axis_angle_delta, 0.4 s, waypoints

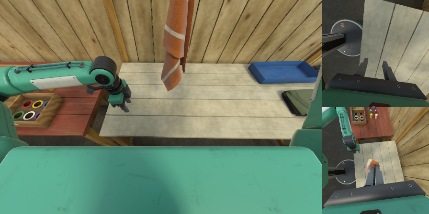R 553 -74 1449, 15 49 -86, 99 -1 17, 4. L 408 164 996, 0 -9 -100, 100 0 0, 44. Base. Head 0 58. Camera 124 1 1438, 53 0 -85, 0 -100 0

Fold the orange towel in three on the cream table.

right position: 0.0 0.0 0.1; rotation: 0.41 -0.89 -0.21 0.1; gripper: 0.0
left position: 0.0 0.0 0.0; rotation: -0.36 -0.93 -0.12 0.1
base: 0.0 0.0 0.0
head: -0.6 -0.9
